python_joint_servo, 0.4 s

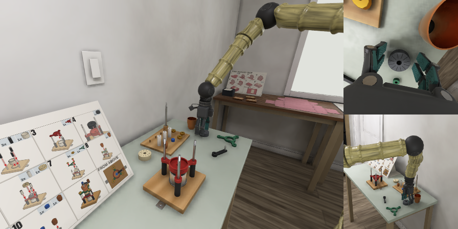R joints 124 62 11 103 -82 -40 55, 593 -572 29, 0 0 -100, -47 -88 0, 76. Torso joints 750. Base. Camera 769 244 423, 0 -94 -35, -100 -1 3
arm.servo_j([2.156, 1.085, 0.188, 1.800, -1.438, -0.697, 0.952])
arm.gripper.move(0.076)
torso.move(0.750)
base.move(0.000, 0.000, 0.000)

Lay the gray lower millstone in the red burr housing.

arm.servo_j([2.157, 1.085, 0.189, 1.800, -1.437, -0.697, 0.951])
arm.gripper.move(0.049)
